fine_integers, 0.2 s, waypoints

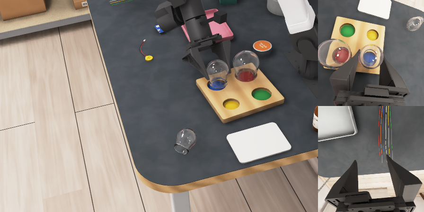R 398 -298 916, -7 -3 -100, -5 100 -2, 75. L 301 284 856, -7 69 -72, 100 9 0, 54. Camera 604 1227 1656, -12 -73 -67, -96 24 -10
39819,-29839,91575,789,-30670,397,7500,30080,28356,85568,-16829,-18414,-6684,5353

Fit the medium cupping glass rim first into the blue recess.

39818,-29838,91575,790,-30670,397,7500,30273,27869,85722,-17353,-18926,-6121,4349
